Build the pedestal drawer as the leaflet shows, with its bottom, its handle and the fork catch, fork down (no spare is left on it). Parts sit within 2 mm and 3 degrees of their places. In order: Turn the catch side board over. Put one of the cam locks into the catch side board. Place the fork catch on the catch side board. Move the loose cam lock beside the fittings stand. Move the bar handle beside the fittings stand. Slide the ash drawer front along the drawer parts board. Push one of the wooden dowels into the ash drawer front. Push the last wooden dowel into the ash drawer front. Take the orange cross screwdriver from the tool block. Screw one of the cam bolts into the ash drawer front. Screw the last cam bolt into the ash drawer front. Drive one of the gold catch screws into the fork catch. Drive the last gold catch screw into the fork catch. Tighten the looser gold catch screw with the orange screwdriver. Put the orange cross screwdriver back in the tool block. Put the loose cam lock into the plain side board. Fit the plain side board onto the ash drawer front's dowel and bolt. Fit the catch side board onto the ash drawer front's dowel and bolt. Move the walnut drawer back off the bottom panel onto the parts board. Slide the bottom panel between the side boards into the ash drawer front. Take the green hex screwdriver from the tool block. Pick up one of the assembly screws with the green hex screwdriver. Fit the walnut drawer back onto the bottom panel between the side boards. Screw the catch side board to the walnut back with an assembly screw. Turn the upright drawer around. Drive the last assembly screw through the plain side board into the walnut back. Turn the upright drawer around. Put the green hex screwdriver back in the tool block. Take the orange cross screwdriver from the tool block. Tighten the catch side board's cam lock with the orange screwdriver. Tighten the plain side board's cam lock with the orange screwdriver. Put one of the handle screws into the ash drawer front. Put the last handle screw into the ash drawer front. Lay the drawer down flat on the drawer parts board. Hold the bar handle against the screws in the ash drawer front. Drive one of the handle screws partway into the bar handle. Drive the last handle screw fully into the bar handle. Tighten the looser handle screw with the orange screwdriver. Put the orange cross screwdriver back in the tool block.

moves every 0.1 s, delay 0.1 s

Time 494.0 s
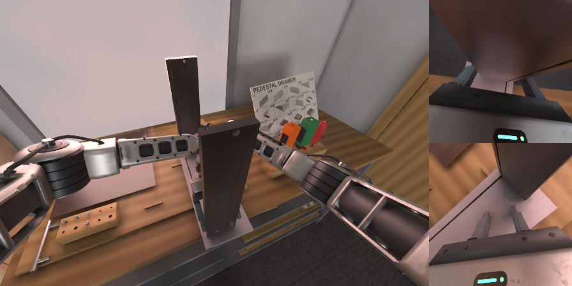C541 R489625364445583511515497599044e560572300 L506612296522574437406500467087e434554296

L495519504
L495518504
L494518504500501500500
hold
hold
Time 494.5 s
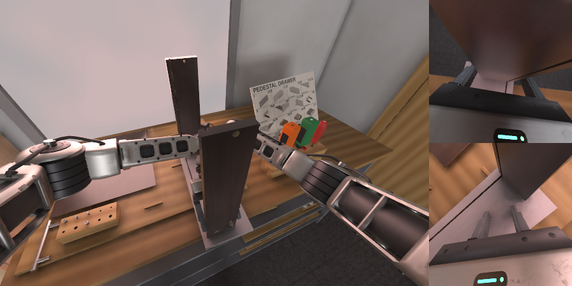C541 R489625364445583511515497599044e560572300 L506612296522574436406500467087e434555296

hold
L494519504
L494520504
L494521504
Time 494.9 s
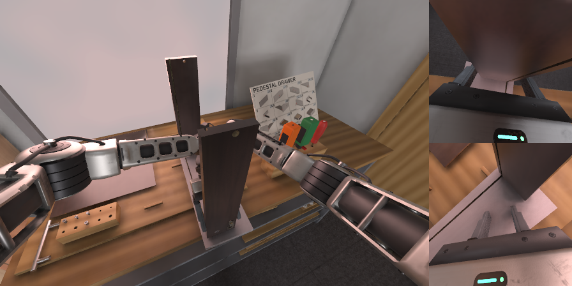C541 R489625364445583511515497599044e560572300 L506612296522573436406500467087e434555296

hold
L493522504
hold
hold
hold
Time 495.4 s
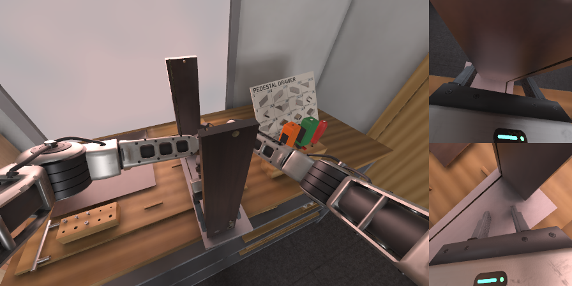C541 R489625364445583511515497599044e560572300 L506613296523573435406500467087e434555296

hold
L494519504
L495517504
L496512504
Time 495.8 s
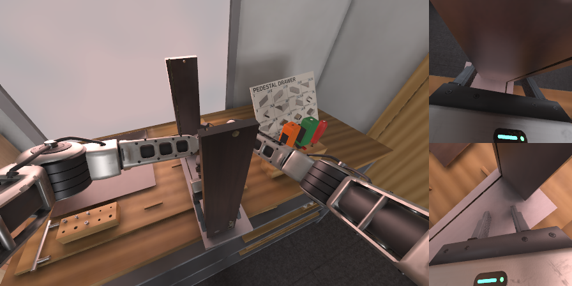C541 R489625364445583511515497599044e560572300 L506612296522573435406500467087e434555296

L498507503
L499504503
L499502503
L499501503
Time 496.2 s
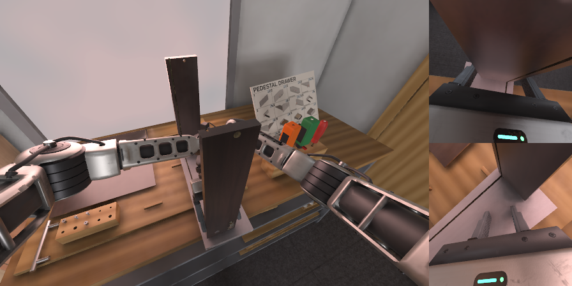C541 R489624363445583510515497599044e560572299 L506612295522573436406500467087e434555295

L499501503501500501523
R500515499
R500512499 L499501504
R500502499 L497500509
